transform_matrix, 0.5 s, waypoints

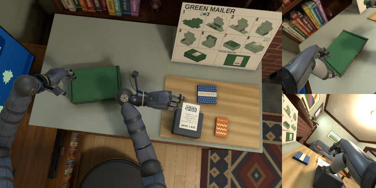R 563 -254 302, 2 -77 -64, 3 -64 77, 36, tips 15 9 125, 15 77 125, 6 44 74, -10 40 66, -21 39 60. L 571 206 306, -18 -18 -97, -97 21 14, 53, tips 15 -13 124, 21 -81 126, 4 -81 125, -12 -81 122, -28 -82 109. Base. Camera 351 -127 1214, 24 3 -97, 11 -99 0
right matrix: 0.999 0.027 0.022 0.563 0.035 -0.641 -0.767 -0.254 -0.007 0.767 -0.642 0.302; gripper: 0.036; thumb: 0.015 0.009 0.125; index: 0.015 0.077 0.125; middle: 0.006 0.044 0.074; ring: -0.010 0.040 0.066; little: -0.021 0.039 0.060
left matrix: -0.178 -0.968 -0.178 0.571 -0.962 0.209 -0.175 0.206 0.207 0.140 -0.968 0.306; gripper: 0.053; thumb: 0.015 -0.013 0.124; index: 0.021 -0.081 0.126; middle: 0.004 -0.081 0.125; ring: -0.012 -0.081 0.122; little: -0.028 -0.082 0.109
base: 0.000 0.000 0.000

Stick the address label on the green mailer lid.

right matrix: 1.000 0.016 0.008 0.563 0.016 -0.640 -0.768 -0.255 -0.007 0.768 -0.641 0.284; gripper: 0.019; thumb: 0.015 0.018 0.124; index: 0.015 0.067 0.125; ring: -0.010 0.041 0.067
left matrix: -0.178 -0.968 -0.179 0.571 -0.962 0.209 -0.175 0.206 0.207 0.141 -0.968 0.305; gripper: 0.050; thumb: 0.015 -0.015 0.124; index: 0.021 -0.079 0.125; middle: 0.004 -0.079 0.125; ring: -0.012 -0.080 0.122
